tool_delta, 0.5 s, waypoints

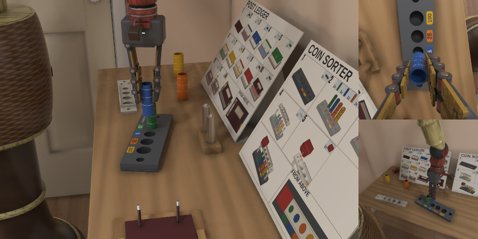R -86 411 1024, -1 100 1, -99 -1 11, 26. Base. Camera 1302, -1 43 90, 100 3 0

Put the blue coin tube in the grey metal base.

R499500537500501500491 B500500500
